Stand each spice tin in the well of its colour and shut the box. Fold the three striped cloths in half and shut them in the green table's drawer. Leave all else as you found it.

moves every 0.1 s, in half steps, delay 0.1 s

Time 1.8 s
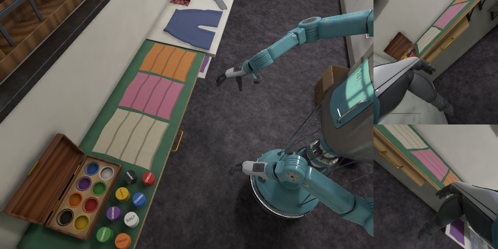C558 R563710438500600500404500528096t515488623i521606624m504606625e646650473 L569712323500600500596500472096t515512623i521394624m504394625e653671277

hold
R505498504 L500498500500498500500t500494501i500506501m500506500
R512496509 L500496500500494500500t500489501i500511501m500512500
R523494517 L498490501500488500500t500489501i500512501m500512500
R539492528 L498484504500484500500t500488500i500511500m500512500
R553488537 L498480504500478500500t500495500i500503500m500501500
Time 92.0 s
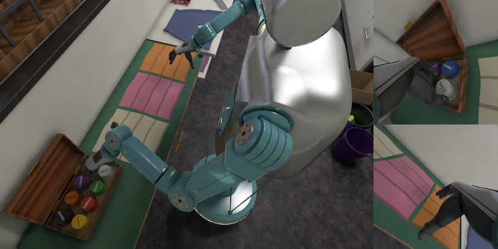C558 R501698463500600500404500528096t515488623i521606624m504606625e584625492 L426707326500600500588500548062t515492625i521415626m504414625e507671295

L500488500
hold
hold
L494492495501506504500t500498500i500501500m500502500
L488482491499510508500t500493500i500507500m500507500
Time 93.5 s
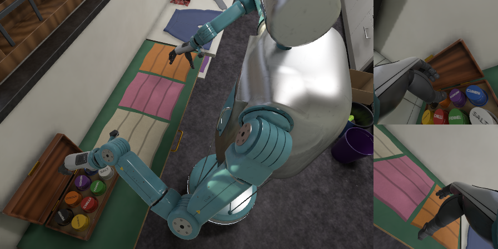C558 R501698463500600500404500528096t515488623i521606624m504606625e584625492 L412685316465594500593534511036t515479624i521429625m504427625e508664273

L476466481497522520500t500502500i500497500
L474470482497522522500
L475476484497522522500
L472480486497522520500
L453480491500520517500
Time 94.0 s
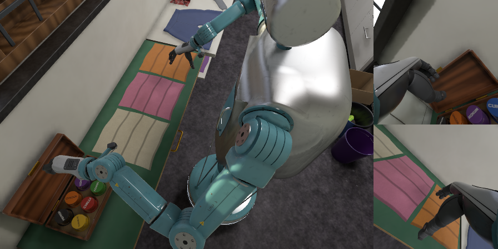C558 R501698463500600500404500528096t515488623i521606624m504606625e584625492 L404677311449586506585552491039t515480624i521426625m504426625e509659264

L432480494502518516500
L426486498502516513500
L432498506502514513500
L448508507503512510500
L466516505502508506500
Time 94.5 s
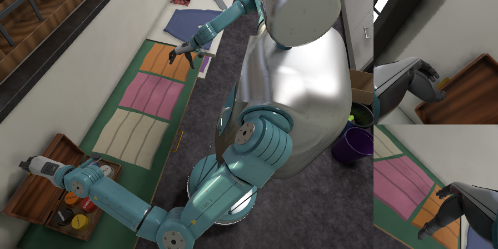C558 R501698463500600500404500528096t515488623i521606624m504606625e584625492 L389674311440579515576562480039t515480624i521426625m504426625e500654266

L484516502
L496516501
hold
hold
hold
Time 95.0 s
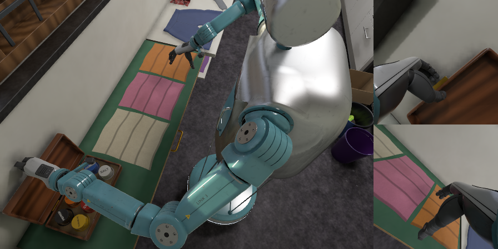C558 R501698463500600500404500528096t515488623i521606624m504606625e584625492 L384677312439577518574564478039t515480624i521426625m504426625e497653268

L501508502
L502514503
L505516504
L510514500499500496500
L515502496496500488500
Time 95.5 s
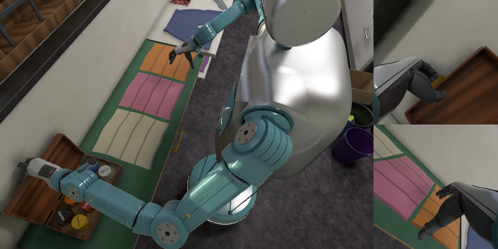C558 R501698463500600500404500528096t515488623i521606624m504606625e584625492 L385680312439577518574564478039t515480624i521426625m504426625e498654269

L518492494494500482500
L521488494494500479500
L521488494493500478500
L519488496493500478500
L518490497495500476500
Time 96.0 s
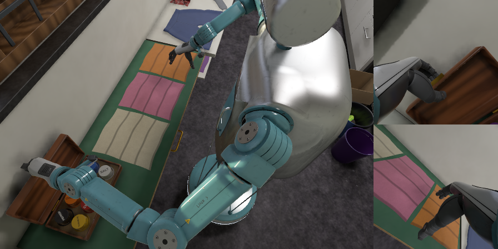C558 R501698463500600500404500528096t515488623i521606624m504606625e584625492 L391678311455588513585547475039t515480624i521426625m504426625e496646262

L519490496495500476500
L519490496493502478500
L520492493493502478500
L520492493494500479500
L522494493496500485500e499480488
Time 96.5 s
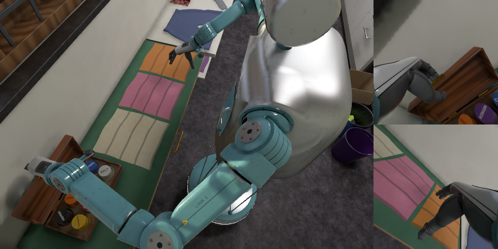C558 R501698463500600500404500528096t515488623i521606624m504606625e584625492 L397676309474596508592527473039t515480624i521426625m504426625e493639260

L525498493498500491500e507486482
L527504489500500500500
L527510489502500509500
L528512491504500515500
L528512491506500515500
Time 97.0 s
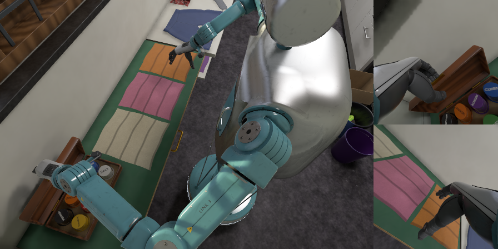C558 R501698463500600500404500528096t515488623i521606624m504606625e584625492 L403677307473596507592528473039t515480624i521426625m504426625e497638255

L527512492505500514500
L522510493504500512500
L515508496502500509500
L509506498501500504500
L504504499501500502500
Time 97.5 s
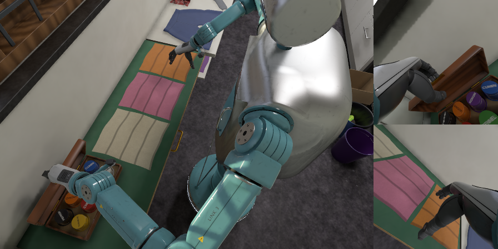C558 R501698463500600500404500528096t515488623i521606624m504606625e584625492 L409679305462592511588539474039t515480624i521426625m504426625e506640249

Lm500499500
hold
hold
L506502498501500504500
L512506496502500509500
L519508496504500512500
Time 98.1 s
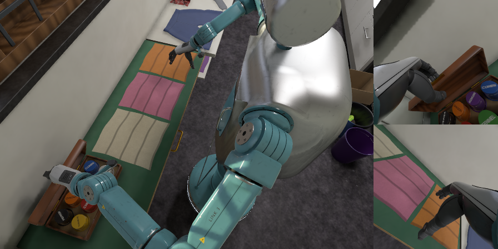C558 R501698463500600500404500528096t515488623i521606624m504606625e584625492 L410680305460591512587542474040t515480624i521426625m504425625e508641248

L525512493505500516500
L527516492506500518500
L525518493506500518500m500501500
L525518493504500519500
L525520493504500519500
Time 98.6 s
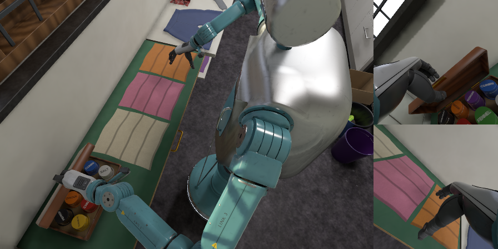C558 R501698463500600500404500528096t515488623i521606624m504606625e584625492 L415682303448584516581554476039t515480624i521426625m504426625e517647246

L524520492506500518500
L522520493506500518500
L516516495502498513500
L510512497502498509500
hold
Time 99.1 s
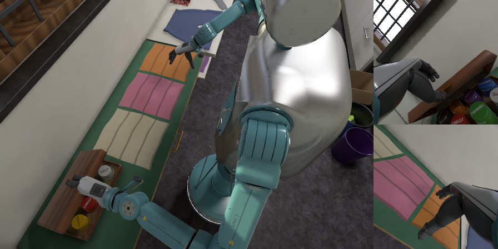C558 R501698463500600500404500528096t515488623i521606624m504606625e584625492 L421687302436574519571567479040t515481624i521426625m504426625e532660252

L502502499
hold
Lt500498500
Lt500498501
L504506499
L508514497
L512522496500500503500
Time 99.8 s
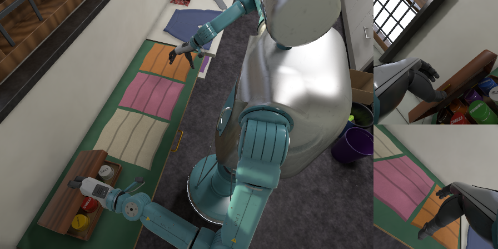C558 R501698463500600500404500528096t515488623i521606624m504606625e584625492 L422688301434573519570569480039t515481625i521426625m504426625e535663254

L515526496
L515530496500500503500t499499499
L515532496
L514532495501500502500
L512532496501500502500
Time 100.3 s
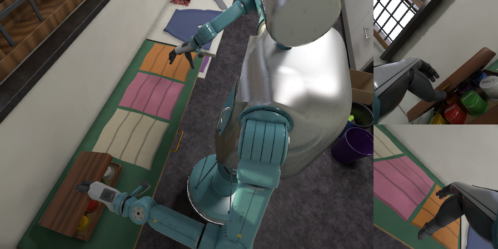C558 R501698463500600500404500528096t515488623i521606624m504606625e584625492 L426696300433571519568570480039t515480624i521426625m504426625e541668260

L510532497
L510532497t500499500
L509532498
L506532498
L504530499
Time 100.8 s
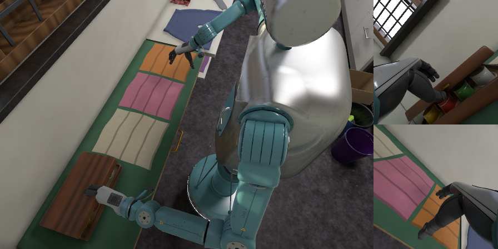C558 R501698463500600500404500528096t515488623i521606624m504606625e584625492 L428705299432571520568571480040t514481624i521426625m504426625e544672266

L504530499t501498500
L503526500
L500522500
L500518500
L502514499
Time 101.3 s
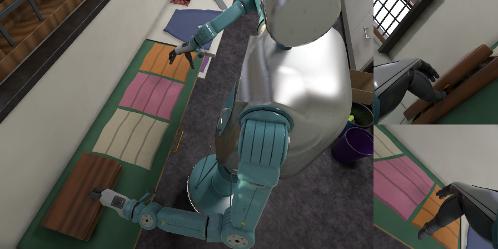C558 R501698463500600500404500528096t515488623i521606624m504606625e584625492 L429712299432571520568571480039t515481625i521426625m504426625e545675271

L500508500
L500506500
hold
hold
hold
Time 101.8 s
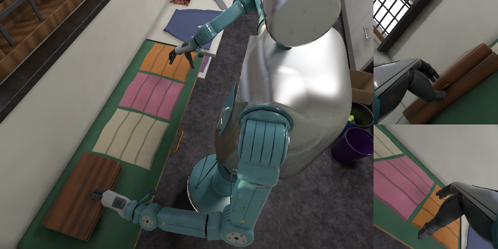C558 R501698463500600500404500528096t515488623i521606624m504606625e584625492 L429714299432571520568571480038t515480625i521426625m504426625e545675272

R495498496t500505501i500495501m500494500 L503500500t500498500
R488494491t500511501i500489501m500489500 L506500498t500493499i500504500m500502500
R480490483t500511501i500488501m500488500 L514500495t501488498i500507499m500504499
R471486475t500512500i500489500m500488500 L521500494t501485497i500509499m500505499
R459478469t500512500i500489500m500488500 L530498493t499504500i500499500m500500501
R450474460t500512500i500489500m500488500 L535496493i500497501m500499501
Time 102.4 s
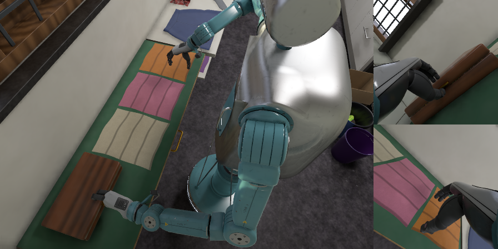C558 R496695459500600500404500528073t515503624i521590626m504591625e578629491 L433714298432571520568571480025t516471623i521431625m504429625e549675271

R441470452t500512500i500489500m500488500 L540494500501500502500
R436468448t500504500i500498500m500499500 L540488507
R436468448t501515498i500492499m500496499 L538482517501500504500t500501501
R436468448t500501500i500497500m500496500 L533478523502500506500
R435468447t500503500i500496500m500497500e420512468 L529478525502500506500
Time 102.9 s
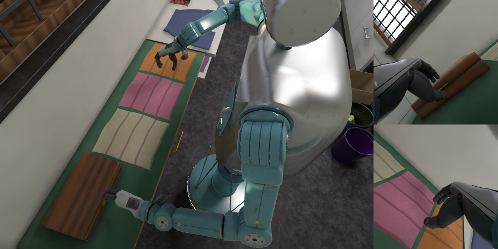C558 R482688447500600500404500528048t515517624i521579625m504581625e563636486 L442711299431570520567572480036t515479624i521428626m504428626e558674272

R433466448t501514498i500489498m500493499 L528476527501500504500
R435466447t500499500i500501500m500499500 L529476528501500504500
R435468447i500503500 L529476528502502506500
R436468448i500506501 L528476527
R436466448 L528476527502500503500
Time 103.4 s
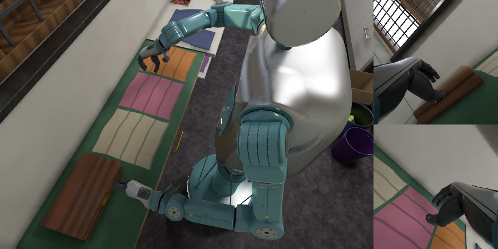C558 R462678431501600500404501528040t515520624i521575625m504575625e537638473 L451704307428566521563575481036t515479625i521428626m504428626e569674277

R435466447 L531476527502500506500
R436468448 L531476527502500506500
R442472453e447478450 L525478523501500504500
R450474460 L520482520502500503500
R465482471 L516488515
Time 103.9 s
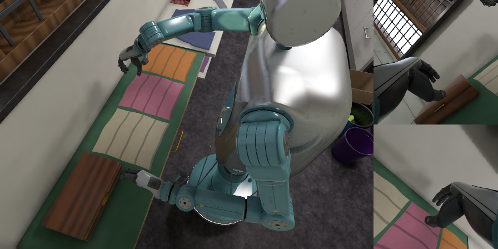C558 R447671419501600500404501528043t515518624i521576625m504576625e524635461 L457698313425563522560578482036t515479625i521428626m504428626e576673282

R478490481 L510492510
R490494493
L501500502
hold
hold
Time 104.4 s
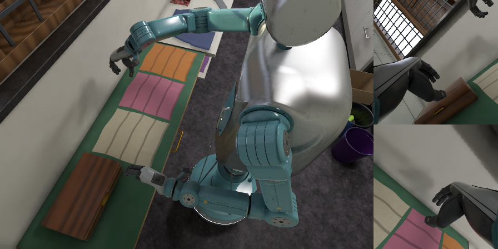C558 R441668415500600500404500528043t515518624i521576625m504576625e519632456 L460696316425562522560579483036t515479625i521428626m504428626e578672284

hold
B496495500
B490485500
L504498502500500503500 B483474500
L504496505 B477465500
B472458500
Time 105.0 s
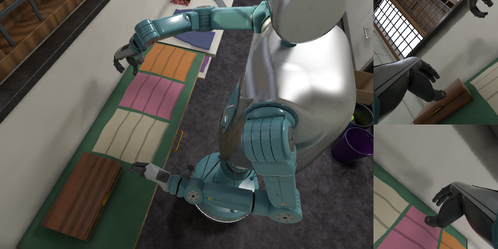C558 R447668419500600500404500528043t515518624i521576625m504576625e525632461 L465696320424562522559579483036t515479625i521428626m504428626e584672289

B469453500
B467450500
B466448500
B466449500
B468452500
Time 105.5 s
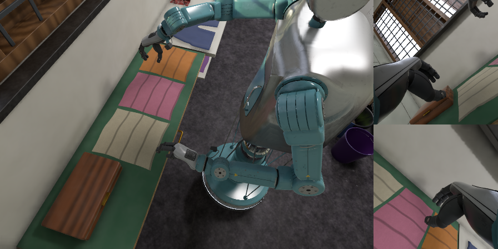C558 R474668442500600500404500528043t515518624i521576625m504576625e554632486 L492696343424561522559579483036t515479625i521428626m504428626e613672314

B472458500
B477465500
B482473499
B488483499
B495493500
